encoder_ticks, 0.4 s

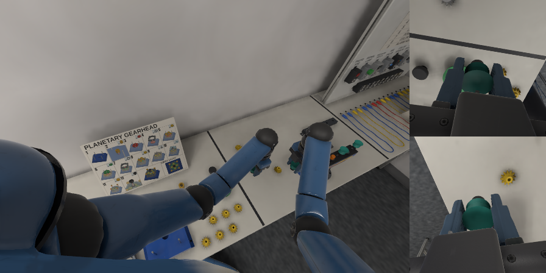R joints 0 29 80 0 -110 -130, 600 -215 202, 0 0 -100, 77 64 0, 36. L joints -30 32 71 0 -102 -18, 547 -55 172, 0 0 -100, -74 -67 0, 36. Torso joints 838. Base. Camera 101 25 908, 59 20 -78, 32 -95 0
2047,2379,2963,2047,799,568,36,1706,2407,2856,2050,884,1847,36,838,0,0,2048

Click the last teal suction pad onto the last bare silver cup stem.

2056,2385,2949,2051,807,561,25,1701,2419,2830,2047,893,1851,25,838,19,-31,2048
